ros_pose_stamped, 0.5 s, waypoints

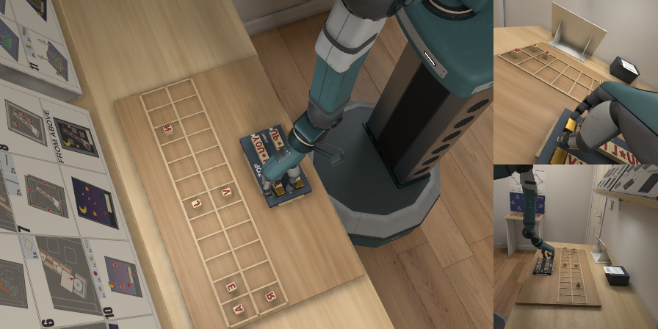R 495 170 48, 1 27 -96, 100 -4 0, 16, tips 15 25 124, 15 68 126, 6 44 72. Base. Camera 753 526 1206, -17 -35 -92, -92 38 2
pose: {position: {x: 0.4945, y: 0.1704, z: 0.0482}, orientation: {x: -0.713, y: -0.688, z: -0.100, w: 0.096}}
gripper: {position: 0.0164}
thumb: {thumb_x: 0.0151, thumb_y: 0.0247, thumb_z: 0.1245}
index: {index_x: 0.0154, index_y: 0.0683, index_z: 0.1259}
middle: {middle_x: 0.0064, middle_y: 0.0440, middle_z: 0.0717}
base: {forward: 0.0000, left: 0.0000, turn_left: 0.000}

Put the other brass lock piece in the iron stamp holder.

pose: {position: {x: 0.4944, y: 0.1702, z: 0.0580}, orientation: {x: -0.706, y: -0.696, z: -0.093, w: 0.091}}
gripper: {position: 0.0177}
thumb: {thumb_x: 0.0151, thumb_y: 0.0246, thumb_z: 0.1244}
index: {index_x: 0.0154, index_y: 0.0659, index_z: 0.1259}
middle: {middle_x: 0.0064, middle_y: 0.0440, middle_z: 0.0741}
base: {forward: 0.0001, left: 0.0000, turn_left: 0.000}
